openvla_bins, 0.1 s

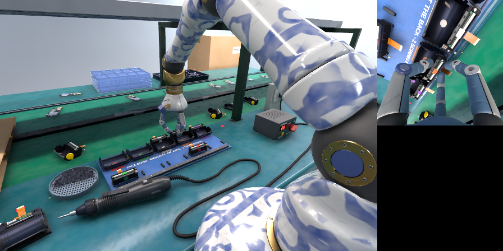R -50 21 768, 0 92 39, -59 -32 74, 24, tips 0 -24 147, 14 10 145, -15 11 145. Base. Camera 399, 3 -90 -44

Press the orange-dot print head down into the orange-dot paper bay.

128 128 128 128 128 128 65 128 128 128 129 128 128 127 128 128 128 128 128
